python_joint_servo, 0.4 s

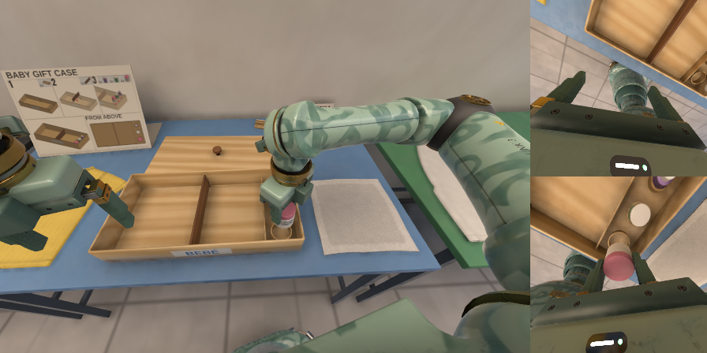R joints 94 41 -84 130 126 -116 96, 376 -136 129, -1 1 -100, 51 -86 -1, 47. L joints 130 52 -102 129 -103 106 -139, 381 198 232, 1 0 -100, -1 -100 0, 110. Torso joints 264. Base. Head -18 48. Camera 172 -24 497, 64 -21 -74, -31 -95 0
right.servo_j([1.643, 0.711, -1.465, 2.262, 2.204, -2.016, 1.675])
right.gripper.move(0.047)
left.servo_j([2.264, 0.906, -1.776, 2.255, -1.804, 1.855, -2.428])
left.gripper.move(0.110)
torso.move(0.264)
base.move(0.000, 0.000, 0.000)
head.move(-0.313, 0.837)

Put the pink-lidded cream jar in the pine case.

right.servo_j([1.592, 0.710, -1.477, 2.258, 2.136, -1.999, 1.659])
right.gripper.move(0.042)
